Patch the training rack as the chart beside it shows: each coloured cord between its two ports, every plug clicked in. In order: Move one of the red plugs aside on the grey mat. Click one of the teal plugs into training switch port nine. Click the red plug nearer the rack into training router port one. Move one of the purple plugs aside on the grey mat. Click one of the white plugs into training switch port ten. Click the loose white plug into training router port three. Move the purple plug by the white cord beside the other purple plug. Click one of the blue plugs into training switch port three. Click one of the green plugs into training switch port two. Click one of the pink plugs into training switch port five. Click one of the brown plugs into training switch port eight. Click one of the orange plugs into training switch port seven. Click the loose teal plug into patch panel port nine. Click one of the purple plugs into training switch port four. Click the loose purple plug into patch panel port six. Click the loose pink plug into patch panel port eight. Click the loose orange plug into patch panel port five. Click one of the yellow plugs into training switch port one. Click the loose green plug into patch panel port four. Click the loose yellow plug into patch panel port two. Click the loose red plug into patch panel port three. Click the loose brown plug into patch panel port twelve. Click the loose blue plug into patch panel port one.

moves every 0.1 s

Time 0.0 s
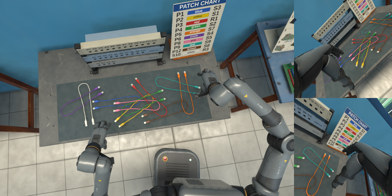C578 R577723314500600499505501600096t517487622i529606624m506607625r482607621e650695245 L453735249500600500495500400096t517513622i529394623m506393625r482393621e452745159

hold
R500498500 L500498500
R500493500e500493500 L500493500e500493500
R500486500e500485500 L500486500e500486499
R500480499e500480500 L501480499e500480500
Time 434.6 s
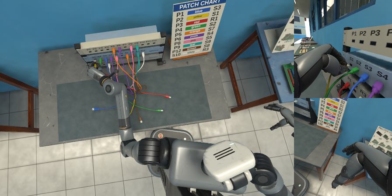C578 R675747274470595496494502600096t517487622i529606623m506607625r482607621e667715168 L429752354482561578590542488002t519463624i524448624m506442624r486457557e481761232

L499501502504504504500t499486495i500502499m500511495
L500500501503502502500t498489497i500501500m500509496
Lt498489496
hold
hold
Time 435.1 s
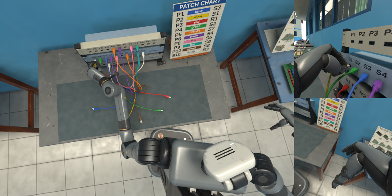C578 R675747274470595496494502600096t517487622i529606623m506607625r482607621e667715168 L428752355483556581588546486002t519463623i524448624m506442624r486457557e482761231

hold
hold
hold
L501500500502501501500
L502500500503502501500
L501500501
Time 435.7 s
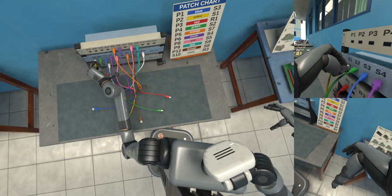C578 R675747274470595496494502600096t517487622i529606623m506607625r482607621e667715168 L429752355484554582587547486002t519463623i524448624m506442624r486457557e483761230

L500500503e497499501
L499500504
L499500504
L499500505
L500500506
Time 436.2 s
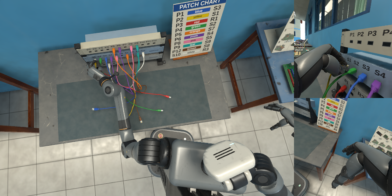C578 R675747274470595496494502600096t517487622i529606623m506607625r482607621e667715168 L429752357484554583587547486002t519463623i524448624m506442624r486457557e482761232

L500501507t498487496m500510495
L500502507t498486495i500501499m500511495
Lt499484494i500502499m500512494
L500501504m500511495
Lm500510495
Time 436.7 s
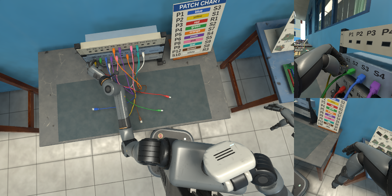C578 R675747274470595496494502600096t517487622i529606623m506607625r482607621e667715168 L428752358484554583587547486002t518463623i524448624m506442624r486457557e482761233

hold
hold
hold
hold
Lt499491497i500501499m500506497
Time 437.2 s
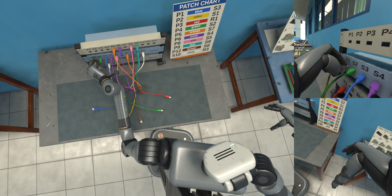C578 R676747274470595496494502600096t517487622i529606623m506607625r482607621e667715168 L429752358484554583587547486001t518463623i524448624m506442624r486457557e482761233

Lt500499500i500501500m500501500
Lt500501500i500499500m500499500
Lt500501500i500498500m500498500
Lt500502500i500497500m500498500
Lt500502500i500496500m500498500
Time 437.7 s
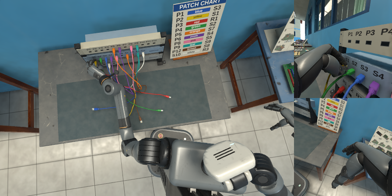C578 R676747274470595496494502600096t517487622i529606623m506607625r482607621e667715168 L429752359484554583587547486006t518465623i524447624m506439624r486457557e482761234

Lt499507500i501490501m500493501r500501503
Lt499508500i501490501r500502506
R500500501 L500501500t499509500m500496500r500502507
Lt499508500i501494501m500501500r500501505
R500500500 L501500501i501494501r500500504
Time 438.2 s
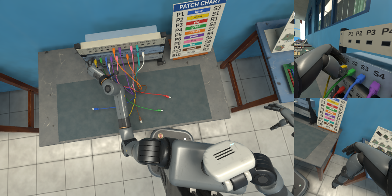C578 R675747274470595496494502600096t517487622i529606623m506607625r482607621e667715168 L428752359484554583587547486019t517471623i525438624m506433624r487460564e482761234

Lt499506501m500502500
L501500500i501494501r500500502
L501499499i501494501
L501501496503498497500t500504501i501494501
L500505492509496492500
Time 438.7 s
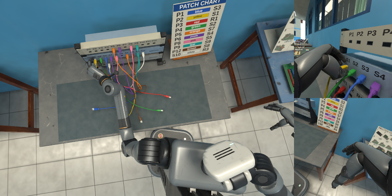C578 R675747274470595496494502600096t517487622i529606623m506607625r482607621e667715168 L428752358484553583588545488024t516474623i525432625m506435624r487459567e483761233

L500508489513495488500t500502501i500501500e524508496
L501509487515494486500i500503500e518505493
L500508489513494488500t499501500i500504499e510502492
R500500500 L500505494508497493500i500502500e502501494
L500502497503499497500t500499500i500501500e499500496
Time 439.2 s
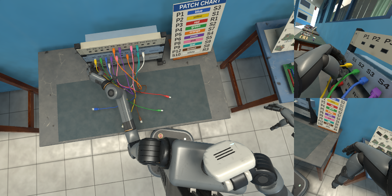C578 R675747274470595496494502600096t517487622i529606623m506607625r482607621e667715168 L428755353486537592596527504023t517474624i525435624m506435624r487459567e491764230

Lt500499500
Lt500499500
Lt500499500
Lt500498500
Lt500496500i500503500m500502500
L501499498t500494500i499505500m500505500
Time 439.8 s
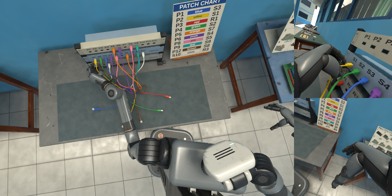C578 R675747274470595496494502600096t517487622i529606623m506607625r482607621e667715168 L428755353486536592596526505019t517471624i525435625m506435624r487459567e490764230

L502497497501499500500t500494500i499505500
L502498497t500494500i499506500m500505500
Lt500495500i499506500m500505500
Lt500495500i499506500m500505500
Lt500494500i499506500m500505500
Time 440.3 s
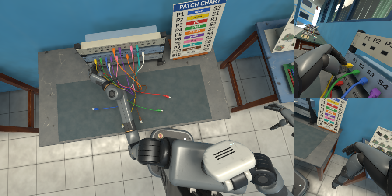C578 R675747274470595496494502600096t517487622i529606623m506607625r482607621e667715168 L429755352485536592596526506003t516463624i524444625m506444625r487459567e491764229

L500500501t500494499i500501499m500505500
Lt500493499m500505500
L500501503t501497499m500505500
L499501503t501497499i500503499m500501499
L499500504t502492497i499507498m500502498r500500499
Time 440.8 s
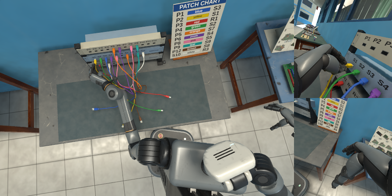C578 R675747274470595496494502600096t517487622i529606623m506607625r482607621e667715168 L429755352485536592596526506000t516460624i524444625m506449624r487459567e491764230

L498501505r500500498
L498501509
L499502512r500500498
L499503515
L499503518e493498511
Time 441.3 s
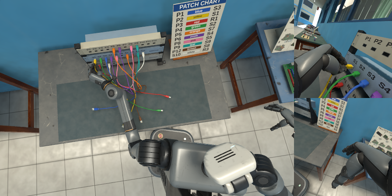C578 R676747273470595497493501600096t517487622i529606623m506607625r482607621e667715168 L428754353484535592596526507000t515461624i524446624m506451623r487459564e491764232

R500501503 L500504519e493498511
L501505521e497499512
L502506521499502500500e499500512
L504506520
L503505517
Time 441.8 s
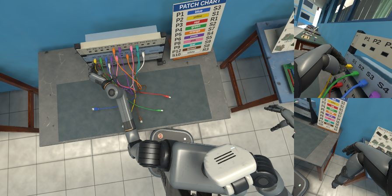C578 R676747273470595497493501600096t517487622i529606623m506607625r482607621e667715168 L428754354484535592596527507000t514461624i524447624m506451623r487459564e490764232

R499501506 L500504513
R499500504 L499504510
L498504510
R498500504 L499504510
L499504510
